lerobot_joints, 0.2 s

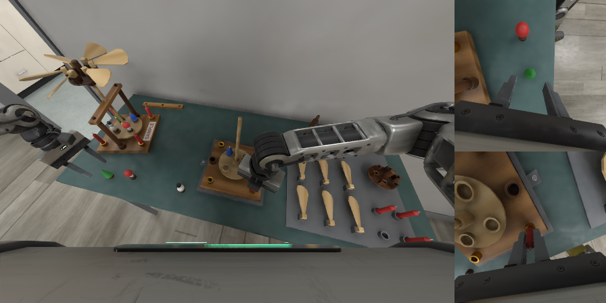R joints 67 34 -101 125 -120 83 -55, 281 -87 871, 1 0 -100, -50 -87 0, 13. L joints 72 78 -100 80 -70 71 59, 350 457 868, -15 -31 -94, -90 43 0, 48. Torso joints 475. Base. Head 0 57. Camera 110 0 1334, 55 0 -84, 0 -100 0
{"right_j1.pos": 67.4, "right_j2.pos": 33.8, "right_j3.pos": -100.7, "right_j4.pos": 125.2, "right_j5.pos": -119.5, "right_j6.pos": 82.8, "right_j7.pos": -55.1, "right_grip.pos": 12, "left_j1.pos": 71.6, "left_j2.pos": 78.1, "left_j3.pos": -99.8, "left_j4.pos": 79.9, "left_j5.pos": -69.6, "left_j6.pos": 71.2, "left_j7.pos": 59.0, "left_grip.pos": 44, "t1.pos": 474.6, "forward.pos": 0.0, "left.pos": 0.0, "turn_left.pos": 0.0, "pan.pos": 0.1, "tilt.pos": 56.9}

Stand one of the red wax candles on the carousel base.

{"right_j1.pos": 67.3, "right_j2.pos": 33.8, "right_j3.pos": -100.8, "right_j4.pos": 125.1, "right_j5.pos": -119.6, "right_j6.pos": 82.6, "right_j7.pos": -55.1, "right_grip.pos": 7, "left_j1.pos": 69.5, "left_j2.pos": 76.9, "left_j3.pos": -100.4, "left_j4.pos": 79.5, "left_j5.pos": -69.3, "left_j6.pos": 68.4, "left_j7.pos": 58.9, "left_grip.pos": 44, "t1.pos": 474.5, "forward.pos": -0.2, "left.pos": 0.0, "turn_left.pos": 0.0, "pan.pos": 0.1, "tilt.pos": 56.9}
